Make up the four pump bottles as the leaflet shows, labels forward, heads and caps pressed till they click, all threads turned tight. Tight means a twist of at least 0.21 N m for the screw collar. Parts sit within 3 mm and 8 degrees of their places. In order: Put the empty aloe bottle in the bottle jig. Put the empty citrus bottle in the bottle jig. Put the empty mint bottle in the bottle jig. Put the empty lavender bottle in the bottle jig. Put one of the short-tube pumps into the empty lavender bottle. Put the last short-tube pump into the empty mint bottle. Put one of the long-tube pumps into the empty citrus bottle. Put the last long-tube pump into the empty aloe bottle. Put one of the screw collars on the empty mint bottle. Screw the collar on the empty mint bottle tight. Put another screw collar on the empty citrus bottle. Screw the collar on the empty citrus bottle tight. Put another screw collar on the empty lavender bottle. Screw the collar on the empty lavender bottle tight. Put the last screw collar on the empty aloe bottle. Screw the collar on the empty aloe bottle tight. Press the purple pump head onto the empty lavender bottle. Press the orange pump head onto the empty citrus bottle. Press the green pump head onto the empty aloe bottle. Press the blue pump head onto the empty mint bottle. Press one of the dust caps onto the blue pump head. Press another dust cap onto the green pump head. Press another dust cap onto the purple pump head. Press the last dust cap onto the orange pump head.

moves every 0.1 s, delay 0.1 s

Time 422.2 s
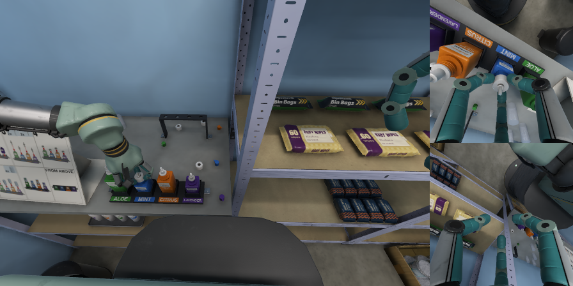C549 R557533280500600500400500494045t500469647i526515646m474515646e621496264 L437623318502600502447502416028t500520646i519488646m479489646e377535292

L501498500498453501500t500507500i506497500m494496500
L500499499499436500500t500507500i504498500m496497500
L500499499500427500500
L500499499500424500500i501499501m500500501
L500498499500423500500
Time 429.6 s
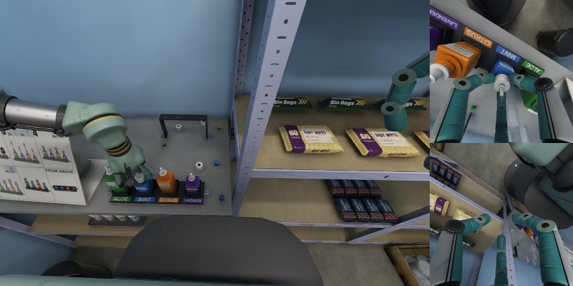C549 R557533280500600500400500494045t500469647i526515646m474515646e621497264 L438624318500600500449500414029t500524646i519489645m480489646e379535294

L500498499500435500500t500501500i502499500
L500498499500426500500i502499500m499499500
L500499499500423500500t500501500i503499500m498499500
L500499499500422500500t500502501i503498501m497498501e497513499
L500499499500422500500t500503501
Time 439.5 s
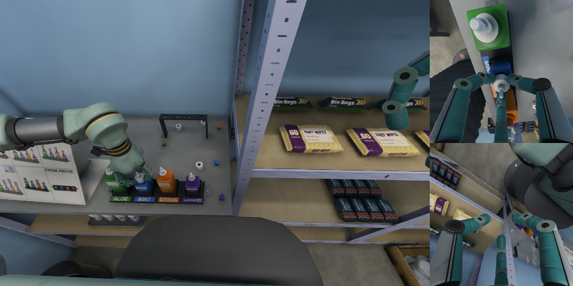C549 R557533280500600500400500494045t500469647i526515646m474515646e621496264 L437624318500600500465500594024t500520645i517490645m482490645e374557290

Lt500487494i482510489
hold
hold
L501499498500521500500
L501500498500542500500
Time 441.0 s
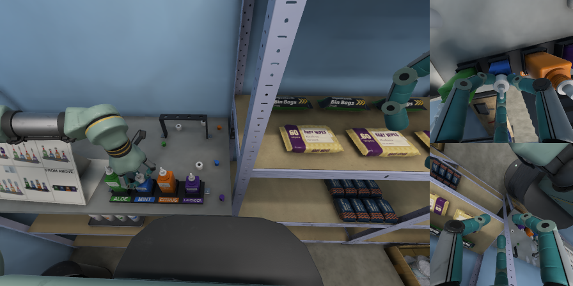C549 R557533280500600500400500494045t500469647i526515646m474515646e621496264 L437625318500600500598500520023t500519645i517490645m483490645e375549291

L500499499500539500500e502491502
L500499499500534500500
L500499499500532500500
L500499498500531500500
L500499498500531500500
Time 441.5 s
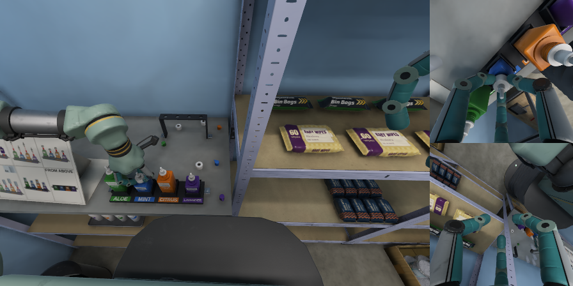C549 R557533280500600500400500494045t500469647i526515646m474515646e621496264 L437625318500600500595500468023t500519645i517490645m483490645e376545292

L500499499500532500500
L500499499500532500500
L500499499500532500500
L501499499500531500500
L500499499500531500500
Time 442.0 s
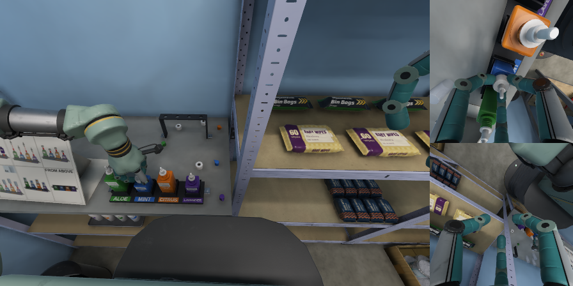C549 R557533280500600500400500494045t500469647i526515646m474515646e621496264 L437625318500600500573500432023t500519645i516490645m482490645e376543292

L500499499500531500500t500486493i481512488
L500499499500532500500e504491503
L500499498500532500500m522508488
L500499498500532500500i483514488m523507488
L500499499500532500500
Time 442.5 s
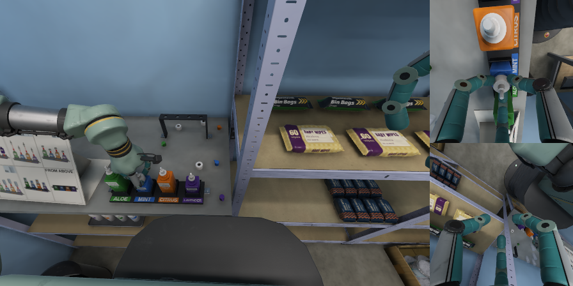C549 R557533280500600500400500494045t500469647i526515646m474515646e621496264 L438625318500600500539500408024t500519645i515487645m480493645e377540293

L500499499500531500500i484516488m524505488
L500499499500526500500i485518489m524504488
L500499499500520500500
L500499499500515500500i486520489m525502489
L500499498500512500500
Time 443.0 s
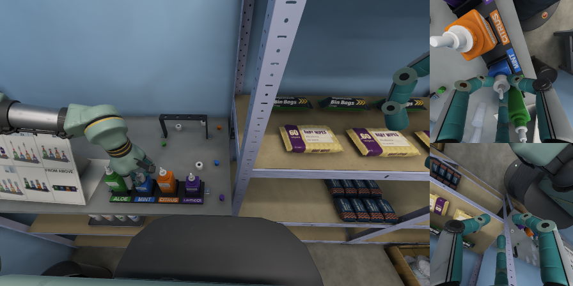C549 R557533280500600500400500494045t500469647i526515646m474515646e621496264 L438625318500600500506500400023t500519645i514486644m481494644e378538293

L500499498500511500500i487521488m525500488
L500499498500511500500
L500499499500498500500i488523488m526499488
hold
hold
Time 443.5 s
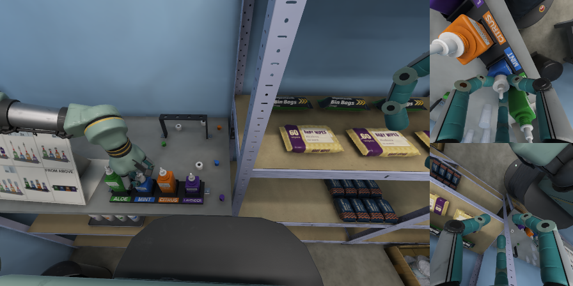C549 R557533280500600500400500494045t500469647i526515646m474515646e621496264 L437625318500600500497500400023t500519645i514487644m482493644e378538293

hold
hold
L501498499t500491496i489514492m516503493
L501497499t500498499i498504499m504500499
Lt500501500i501499500m499500500
L500496498t500502500i502499500m498499500
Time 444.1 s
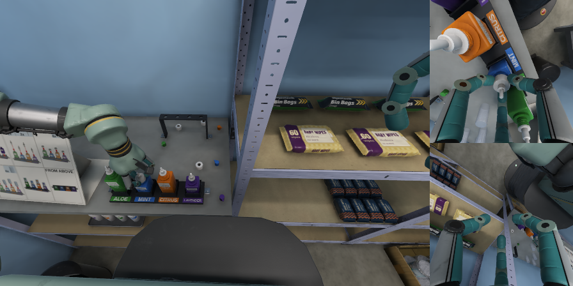C549 R557533280500600500400500494045t500469647i526515646m474515646e621496264 L438625318500600500501500400025t500521645i516487645m481492645e378538293

L500495498500499500500t500503500i503499500m498498500
L500492499500496500500t500505500i505498500m496497500
L500486499500490500500t500510501i510497501m492494501
L500478499500484500500t500509501i509497501m493494501
L500470499501478500500i507498501m494495501
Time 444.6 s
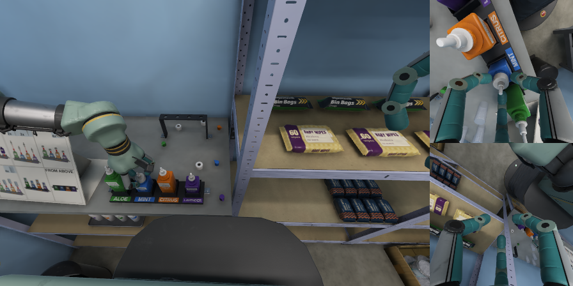C549 R557533280500600500400500494045t500469647i526515646m474515646e621496264 L437623318500600500506500400040t500529646i523484645m475487645e378537293

L501463500501473500500t500501501i502501501m499498501
L504451503500466500500t500494498i493506498m508504498
L510443508500460500500t500498500i499502500m502501500
L523455524500456500500t500492498i491505497m509505497
L537477539500454500500t500485495i483510492m517510492
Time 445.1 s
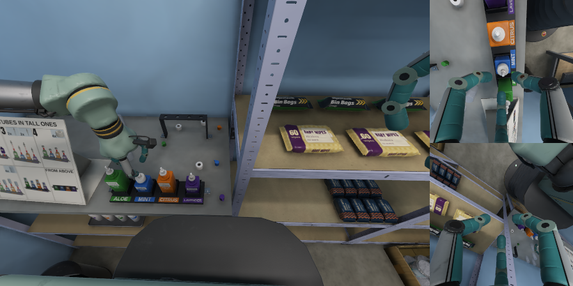C549 R557533280500600500400500494045t500469647i526515646m474515646e621496264 L439606320500600501546500411040t500529646i524486645m476486645e377531290

L548503549499454500500t500499500i498501500m502501500
L554521551500454500500t500507502i508496503m493496503e558513554
L556535546500453500500t500510504e558523551
L558543538501453500500t500505502m493496503
L558549526501453500500
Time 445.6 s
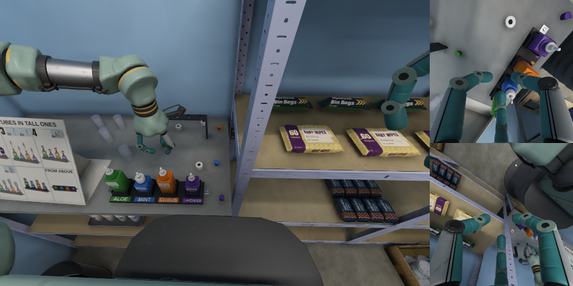C549 R557533280500600500400500494045t500469647i526515646m474515646e620496263 L457609338499600499589500455040t500529646i524487646m476487646e393531306

L559553516501454500500i501499501
L556555506501455500500
L552554500502458499500
L540547497502464499500
L527539497501472499500
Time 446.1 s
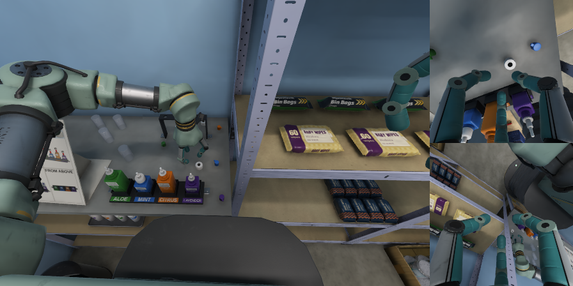C549 R557533280500600500400500494045t500469647i526515646m474515646e620496263 L478630344499600499599501513043t500530647i526485647m475486647e414547320

L514525498501482499500
hold
L501505499
hold
hold
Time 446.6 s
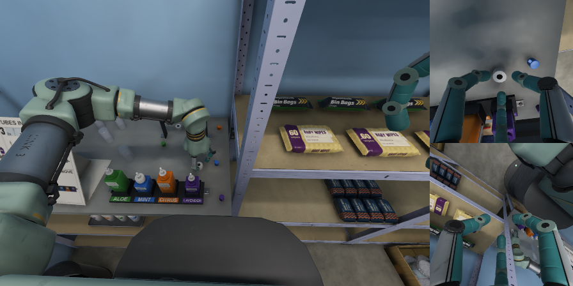C549 R557533280500600500400500494045t500469647i526515646m474515646e620496263 L483638344500600500595500533043t500530647i526485647m475486647e420556323

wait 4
L498499499
hold
hold
hold
L497500500
L496503501t500499500i498501500m501501500
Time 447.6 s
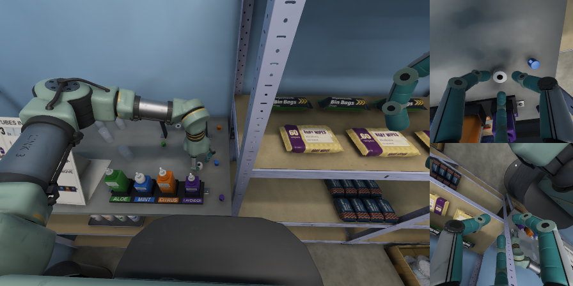C549 R557533280500600500400500494045t500469647i526515646m474515646e620496263 L483639344500600500595500533043t500530647i526485647m475486647e420556322

L496507501t500495499i494503498m506503498
L497512500t500499500i499501500m501500500
L498514499t500499500i499500500
L499514499t500497501i498501501m502501501
L500510500t500495500i496502500m504502500
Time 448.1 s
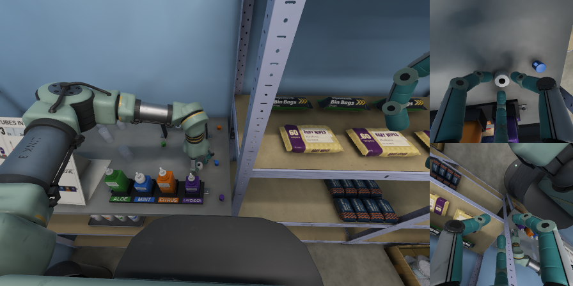C549 R557533280500600500400500494045t500469647i526515646m474515646e620496263 L482642344500600500595500533038t500527647i523487646m477486646e420558322

L500506499t500495500m504503500
hold
Lt500494498i493504497m506504497
L499494499t500498500i497502500m502501500
L499485499500497500500t500494498i493504497m508504497
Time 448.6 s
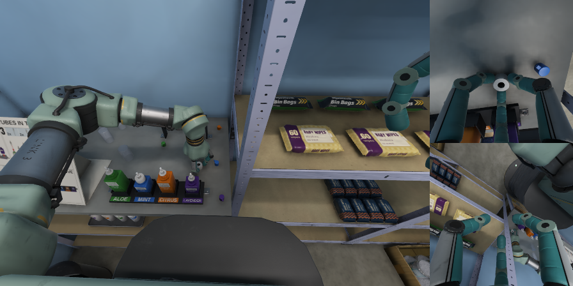C549 R557533280500600500400500494045t500469647i526515646m474515646e620496263 L482645344500600500595500533026t500521646i518489646m481490646e420560322

L499467499500484500500t500487494i485509492m516509492
L499451498500469500500t500483491i479512487m522512487
L497439497500457500500t500486493i482510490m519511490
L493435492500452500500t500487494i483510491m517510490
L487436486500450500500m518510490
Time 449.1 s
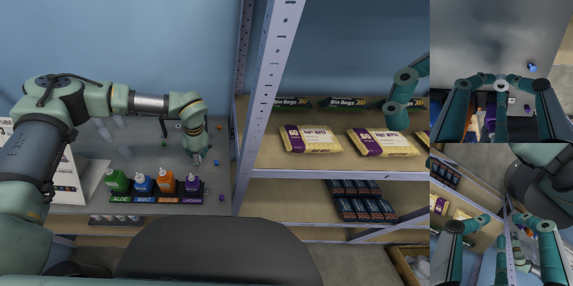C549 R557533280500600500400500494045t500469647i526515646m474515646e620496263 L482630344500600500580500560023t500519645i517490645m483490646e418554322

L480439479500449500500
L474444472500448500500
L468450466500448500500
L463457461500448500500
L460464458500449500500
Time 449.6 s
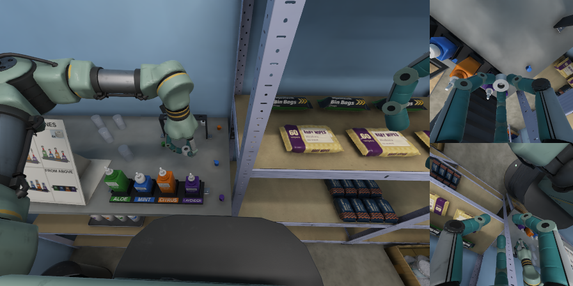C549 R557533280500600500400500494045t500469647i526515646m474515646e620496263 L474608335500600501524499597023t500519645i517490645m483490646e408543317

L459473457499451500500
L461483459499454500500
L469497467499460500500
L480509477499468500500
L490515488499480500500
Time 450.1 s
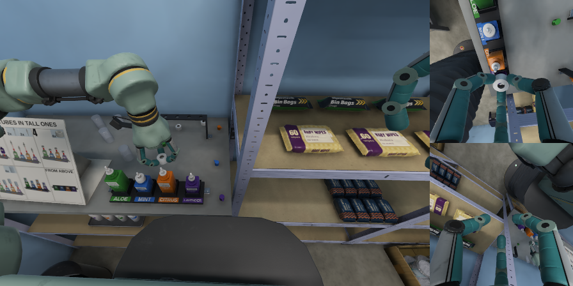C549 R557533280500600500400500494045t500469647i526515646m474515646e621496264 L460601320500600501463499593023t500519645i517490645m483490646e392542308

L496516494
L498513498500496501500
L499510498
L500507499
L500505499
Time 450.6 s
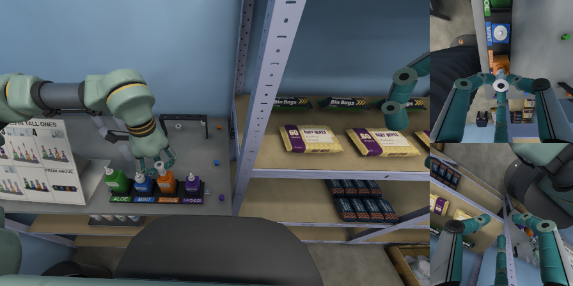C549 R557533280500600500400500494045t500469647i526515646m474515646e621496264 L458606318500600500451500587023t500519645i517490645m483490646e389547306

L500503499
hold
L500501499
hold
hold
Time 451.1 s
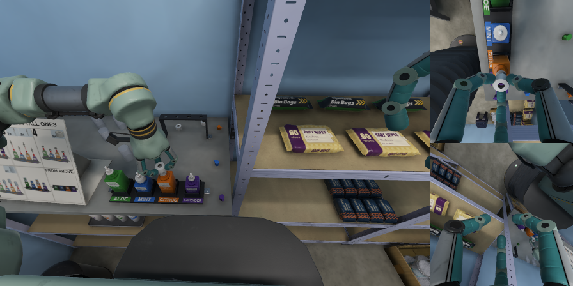C549 R557533280500600500400500494045t500469647i526515646m474515646e621496264 L458608318499600500451500587023t500519645i517490645m483490646e390548306

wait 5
L501499499
hold
hold
hold
hold
L499501498499500498500
L498503499498500497500
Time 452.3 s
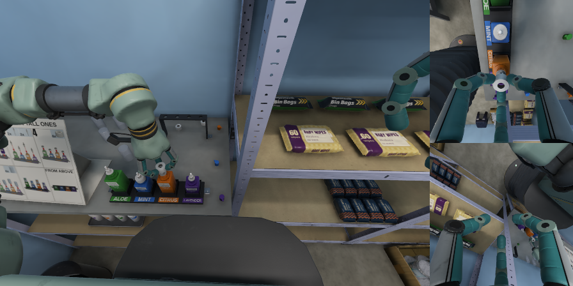C549 R557533280500600500400500494045t500469647i526515646m474515646e621496264 L459608318499600500451500587023t500519645i517490645m483490646e390548307

L498507499
L498510499
L499511499
L500510499
L500508499
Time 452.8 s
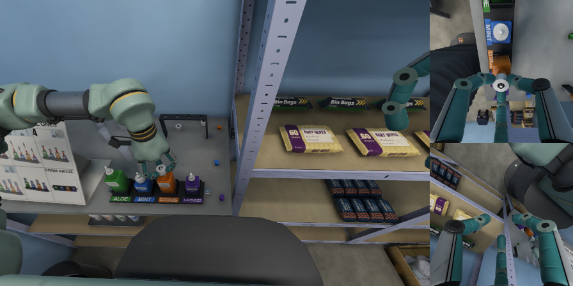C549 R557533280500600500400500494045t500469647i526515646m474515646e621496264 L458611318502600498451502587023t500519645i517490645m483490646e388551306

L500506499500501500500
L500505499500504500500
L500505499500511500500
L500504499500528500500
L501502499500546500500
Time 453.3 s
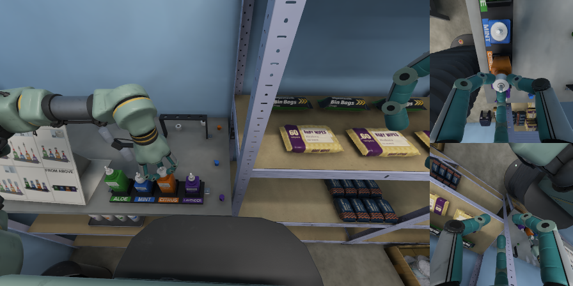C549 R557533280500600500400500494045t500469647i526515646m474515646e621496264 L458614318502600498457503590023t500519645i517490645m483490646e388552306

L501500499500561500500
L501500499500566500500
L500500499500551500500
hold
L500500499500513500500
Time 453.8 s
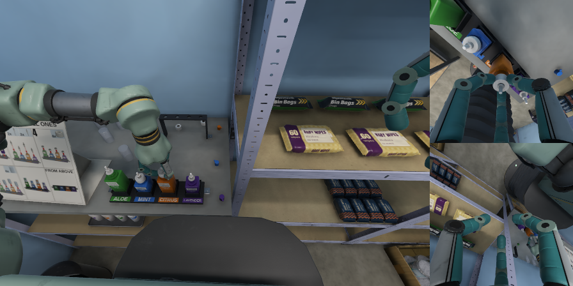C549 R557533280500600500400500494045t500469647i526515646m474515646e621496264 L459615318500600497527503596023t500519645i517489645m483490646e390548307

hold
hold
hold
L500500498500523500500
L500500498500545500500
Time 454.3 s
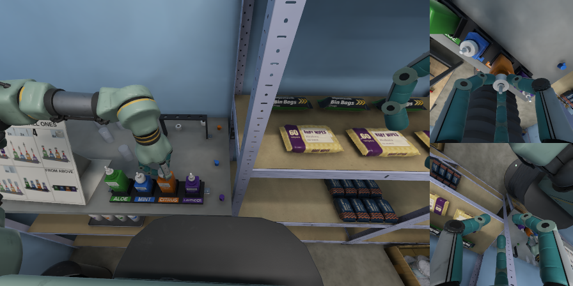C549 R557533280500600500400500494045t500469647i526515646m474515646e621496264 L459615318500600497534503594023t500519645i517489645m483490646e390547307

L500500498500565500500
L500500498500573500500e508481503
L500500498500576500500
L500500498500577500500
L500500498500577500500
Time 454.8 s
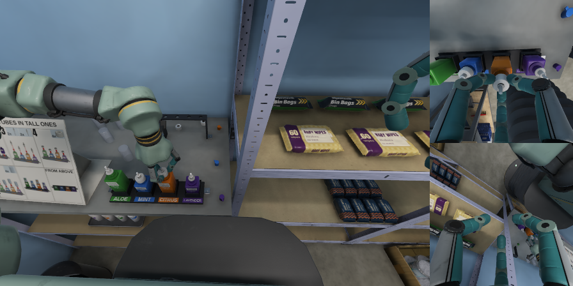C549 R557533280500600500400500494045t500469647i526515646m474515646e621496264 L459615318498600498593503537023t500519645i517489645m483490646e392541308

L500500498500577500500
L499500498500577500500
L499500498500577500500i483512490m519509489
L499500498500577500500
L499500498500578501500
